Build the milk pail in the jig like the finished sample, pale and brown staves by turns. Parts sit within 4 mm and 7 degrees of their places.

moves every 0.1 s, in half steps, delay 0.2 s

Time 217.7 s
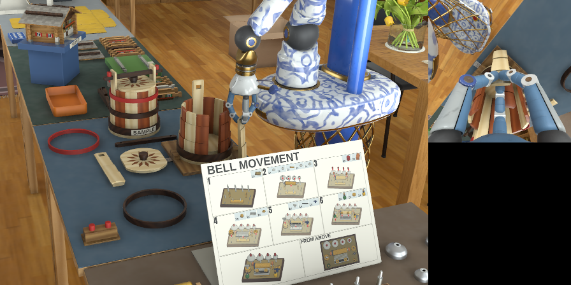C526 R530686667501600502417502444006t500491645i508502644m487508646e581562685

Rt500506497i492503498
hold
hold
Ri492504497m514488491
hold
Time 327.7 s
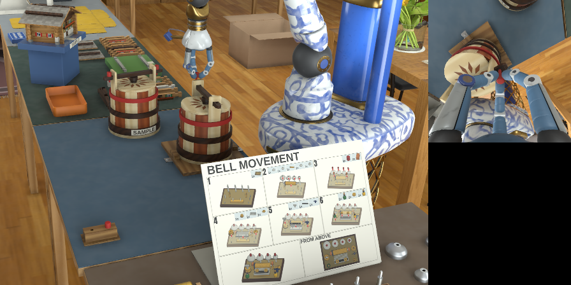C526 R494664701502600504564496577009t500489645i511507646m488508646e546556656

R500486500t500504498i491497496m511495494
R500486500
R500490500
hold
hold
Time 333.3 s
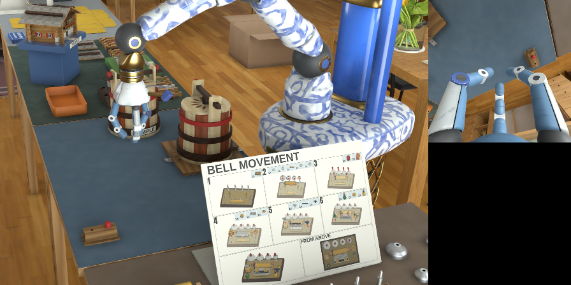C526 R455671598500600501443501418027t500479647i519511647m481511647e525577630

R460592408497394505500
R467600422498394507500
R475602443500400506500
R482598460500410506500
R487578479499434504500
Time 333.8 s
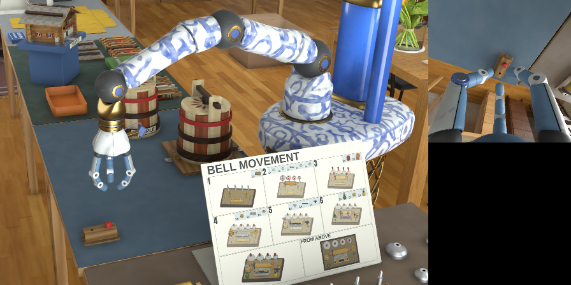C526 R445693573498600499534500406027t500479647i519511647m481511647e511604619

R493552490499458504500
R497526497501478504500
hold
hold
hold
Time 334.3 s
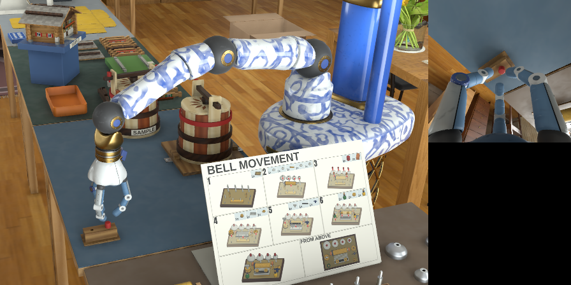C526 R443708568496600498571501430027t500479647i519511647m481511647e508620617

hold
R500508500
R501516498498500501500
R503526495
R503528495
R501526498
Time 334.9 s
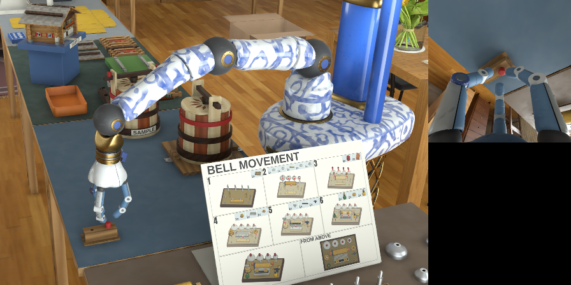C526 R443709568495600497571501430027t500479647i519511647m481511647e508620617

R500518500
hold
hold
Rt500503500i497499500m503498500
Rt500506500i495497500m504497500
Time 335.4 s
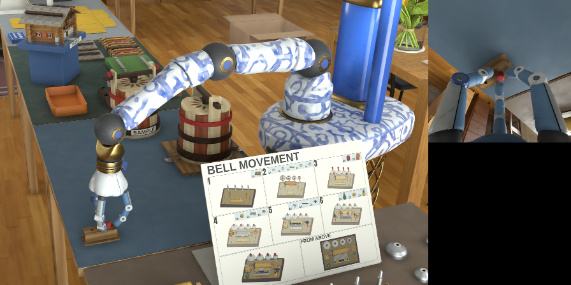C526 R444714568495600497571501430027t500479647i519511647m481511647e507624616

Rm505497500
Rt500506500i495497500m505497500
Rt500505500i495497500m505497500
Rt500502499i498499499m502499499
Rt500505497i493496496m507496496
Rt500509495i489493493m511494493
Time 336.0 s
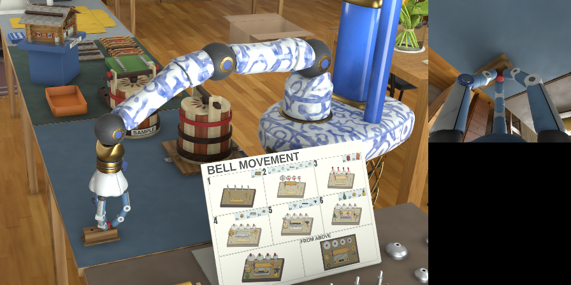C526 R444715568495600497571501430013t500486647i513507647m487507647e507624616

Rt500511495i487492492m513493492
hold
Ri487493493
Rm512493494
hold
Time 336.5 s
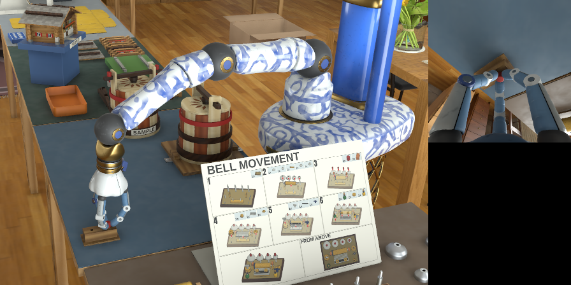C526 R444715568495600497571501430009t500488646i512506646m489506645e507624616

hold
R502494499
R502486499
R502470501
R504458507498502499500
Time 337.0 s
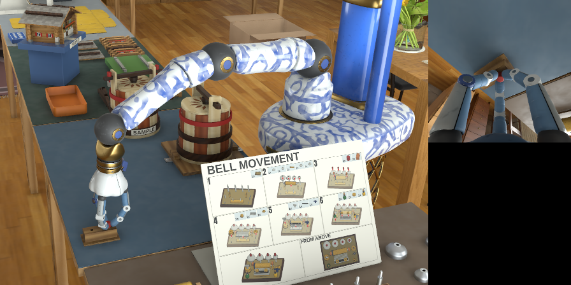C526 R444714568495600497571501430009t500488646i511507646m489506646e507623616

R515448523498508499500
R528442538499516498500
R539442555499534498500
R543448562499554496500
R541458561496576495500e540416515
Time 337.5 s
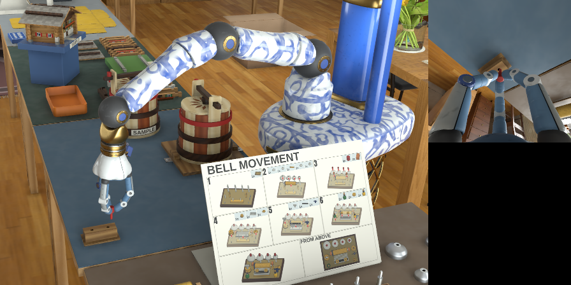C526 R447703571495600496567500426009t500488646i511507646m489506646e509608620

R537468554496592495500e539436505
R533474549496602493500e536450502
R531476547496604493500
R530476545496604493500
R533476547496604493500
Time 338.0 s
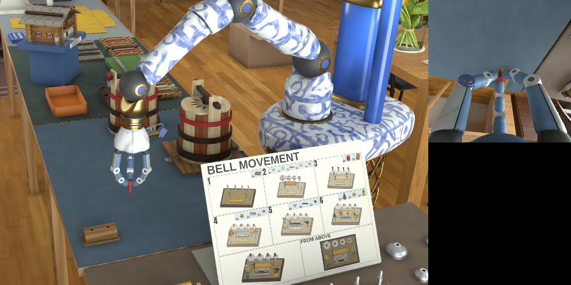C526 R457693586496600496504496400009t500488646i511507646m489506646e519587624

R533476549496604493500
R534474550496604493500
R536474550498604492500
R538474549498602492500
R536474552496604493500
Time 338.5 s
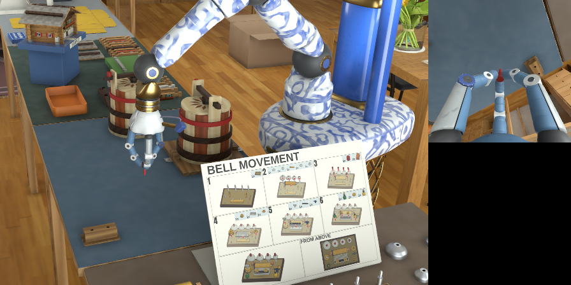C526 R465687598497600495421495438009t500488646i511507646m489506646e529576626

R537474554496604495500
R539474553498602492500
R539474553498602492500
R537476554496604493500
R539476553496604495500
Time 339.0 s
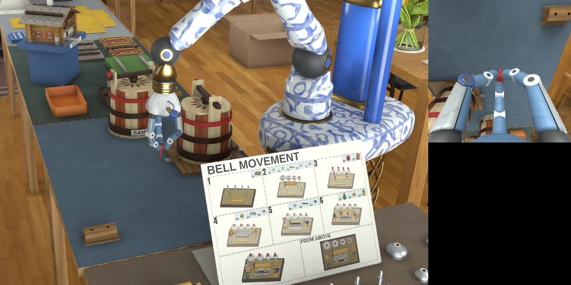C526 R475680612498600495404500526009t500488646i511507646m489506646e540568629

R538476551498602492500e542478508
R538476551498604492500e542480506
R536476552498604492500
R536478552498602492500
R536478550498604492500
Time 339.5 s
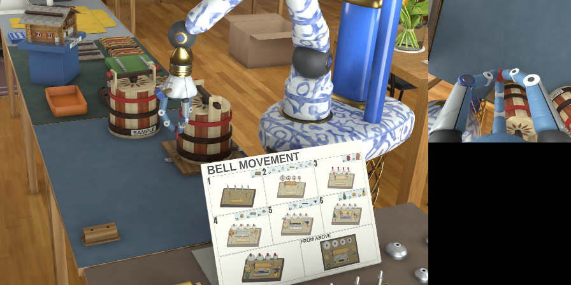C526 R485674626498600493464506593009t500488646i511507646m489506646e551561632

R535480548498604492500
R535480546498604492500
R533482547500604492500
R531482543500604492500e534496496
R531482543500602492500e536502481
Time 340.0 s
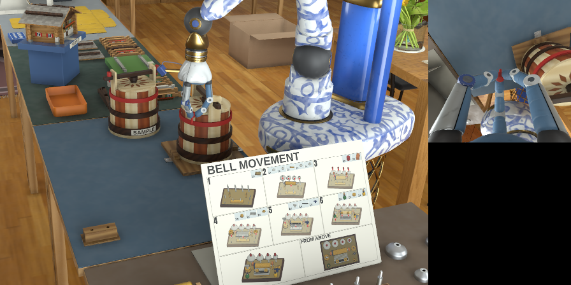C526 R494668638498600492554508584009t500488646i511507646m489506646e560556638

R533482547498598494500e535506471
R536482552498594494500e534512459
R542482556500578494500e529512458
R542484558500556494500
R536488552501534496500
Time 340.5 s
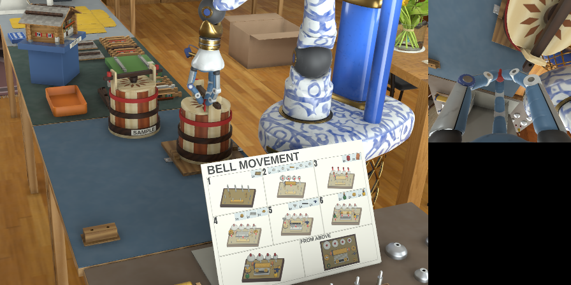C526 R503663651497600493600504509009t500488646i511507646m489506646e570556634

R526494538501516498500
R514498519
hold
hold
hold
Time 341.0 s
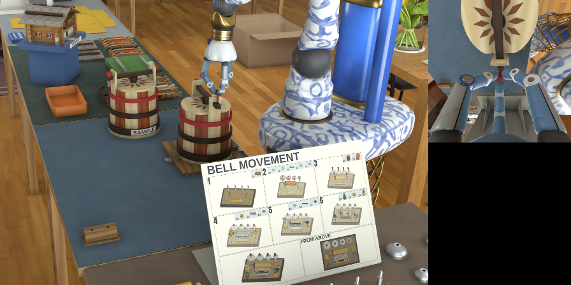C526 R511661662497600493598501480009t500488646i511507646m489506646e573558630

hold
R498500501
R499502502502500501500
R497506503
R496508501502500501500
R498510501
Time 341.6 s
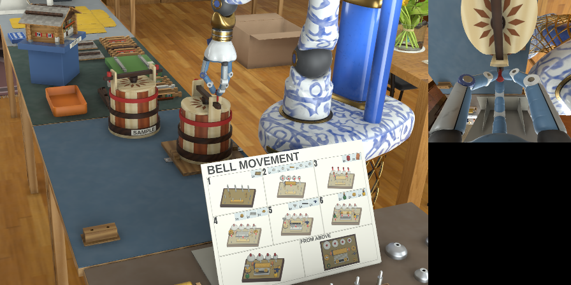C526 R510661662497600494598501480009t500488646i511507646m489506646e573558629

R500512500e493504492
R500510500e492508486
R500508500e494508485
hold
hold
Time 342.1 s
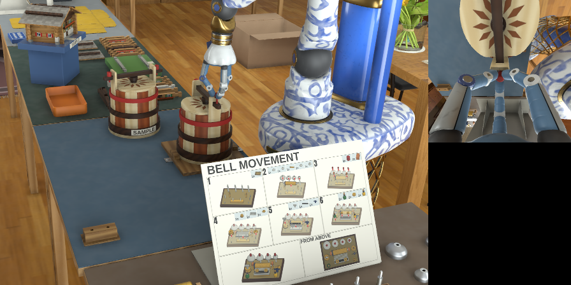C526 R510663662497600496598502480009t500488646i511507646m489506646e571559628

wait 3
Rt500504498i493496497m506496497
Rt500501500i499500500m501500500
Rt500499500i501500500m499500500
Rt500498500i501501500m499501500
Rt500497499i502501499m498501499
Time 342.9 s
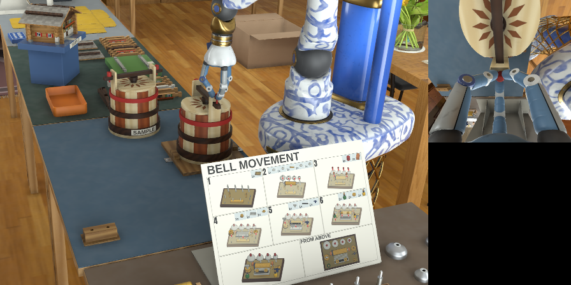C526 R510664662497600495598502480010t500488646i512507646m488507646e571559627

Rt500497500
Rt500497500i502501499m498501499
Ri502501500m498501500
Rt500498501
hold
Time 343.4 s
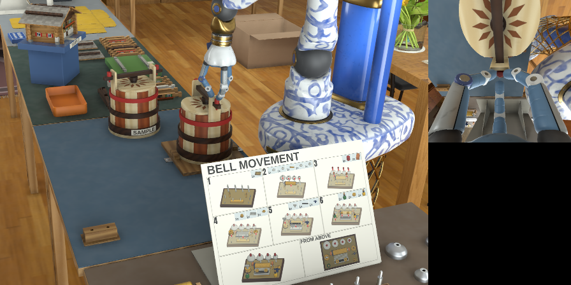C526 R510664662497600495598502480016t500484646i514508646m486508646e571559627

Rt500499500
Rt500499500
hold
R499496502
R499488502
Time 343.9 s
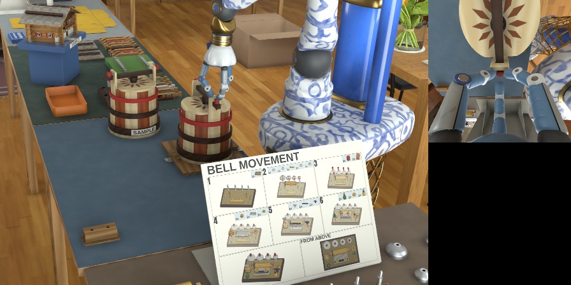C526 R510664662497600495598502480019t500483646i515509646m485509646e571559627

R497480511
R491470526502500499500m499500501
R480468552502498499500i501500501
R469474578502498499500t500499501e458478556
R461484595502498499500e447474582
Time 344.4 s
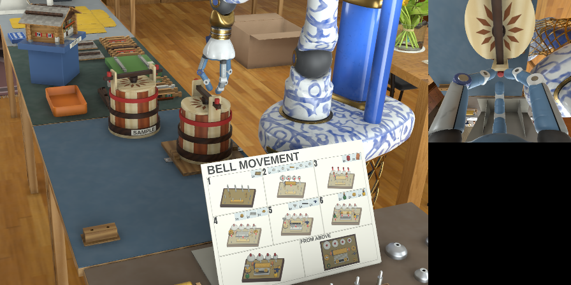C526 R509659666497600496598502481020t500483646i515509646m484509646e571559627

R459496602504498499500t500499500e444478594
R459504602504498499500e435492578
R459510602504498499500e413514538
R459516600504498499500e399530518
R459522595504498499500e402534527
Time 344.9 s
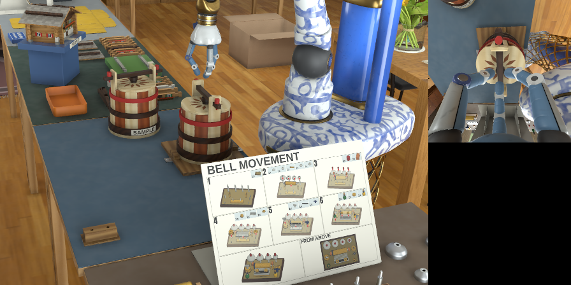C526 R499657690499600497598501483021t500481646i516509647m484509647e557554646

R462526590e415532538
R471526571502498501500
R482522545
R492514521502498501500
R497506509
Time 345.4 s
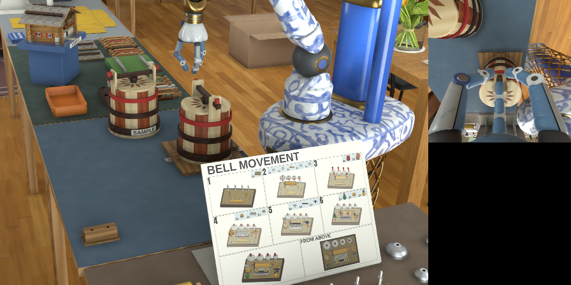C526 R490663712500600499599500484021t500481646i516509647m484509647e534563653

hold
hold
hold
R499506498
R499516498
R499526498
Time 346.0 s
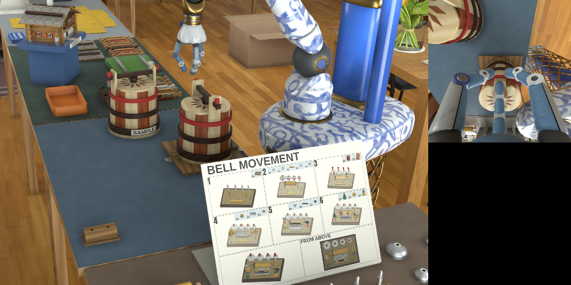C526 R489664714499600499599501485021t500481646i516509647m484509647e531564655

R500532500
R501528498
R503520495
R502510493
R502502493
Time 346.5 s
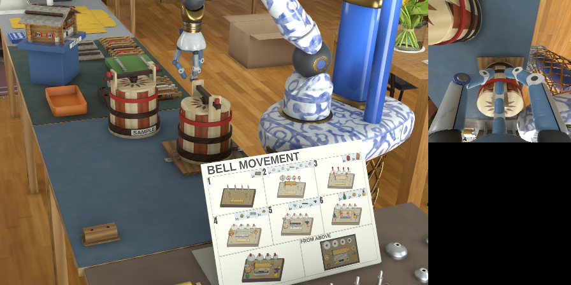C526 R489670714499600499599500485021t500481646i516509647m484509647e528566655

hold
Rm500501500
hold
hold
R499498502
R497494505
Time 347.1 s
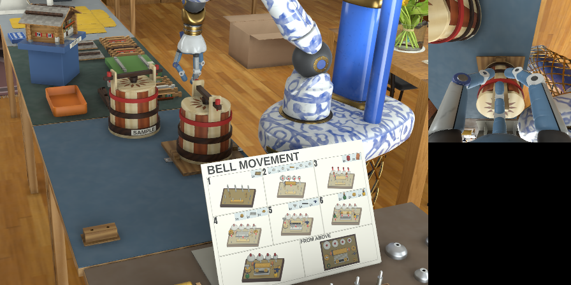C526 R490672713499600499599501485021t500481646i516509647m485509647e528566655

R497482509
R497468511
R494450516
R489436526t500497500i502502500m497501500
R480432546t500491500i507504500m492504500
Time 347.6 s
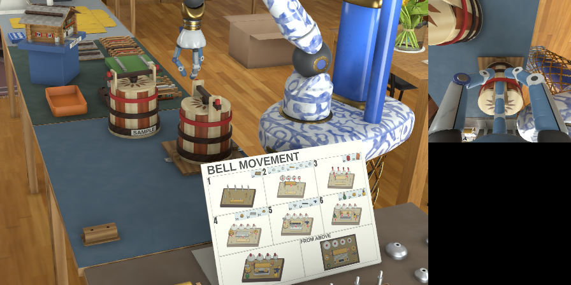C526 R489667715499600499599501485021t500481646i516509647m484510647e529565655

R475436564t500486500i512507500m487507500
R472444573t500483500i515509500m485509500
R471452571t500482500i517510500m483509500
R477466555t500484500i516509500m485509500
R486480536i511506500
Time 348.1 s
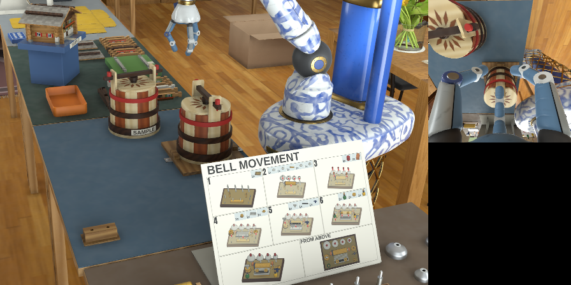C526 R483651729499600499599500485051t500465646i528517647m471517647e527566661

R495490518
hold
hold
hold
R506498484
R513496465
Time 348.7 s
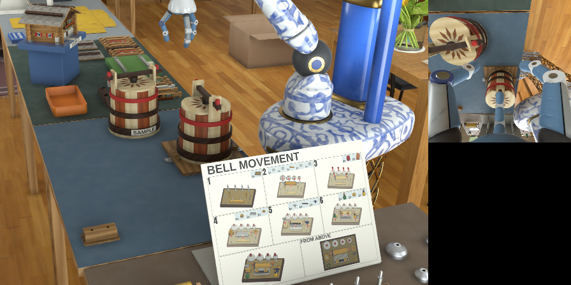C526 R480647735499600499599501485079t500452646i541524647m459524647e523569667

R528496431
R538500403
R546508380
R551516370
R550520373
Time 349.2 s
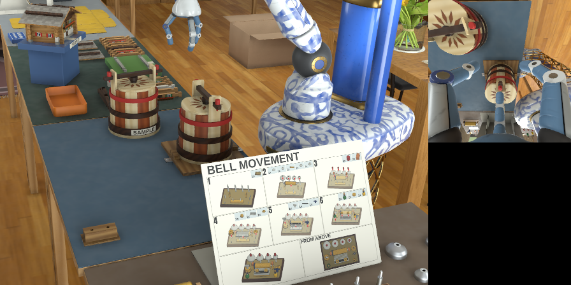C526 R485646723499600500599501485079t500452646i542524647m459524647e532563659

R548522381499500498500
R545526384e574488453
R547530384e551506418
R544530383e546518403
R544534389e548522415
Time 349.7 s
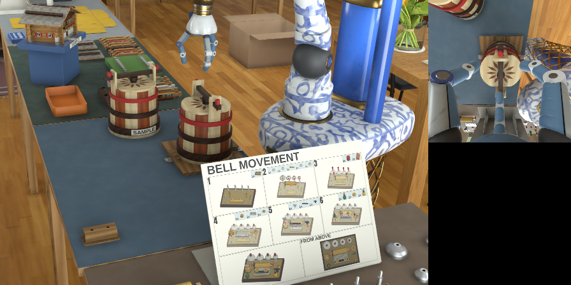C526 R498652691499600500599501485079t500452646i542524647m459524647e558554648

R539536407e543522435
R526530432e530516460
R515520460
R506510484
hold
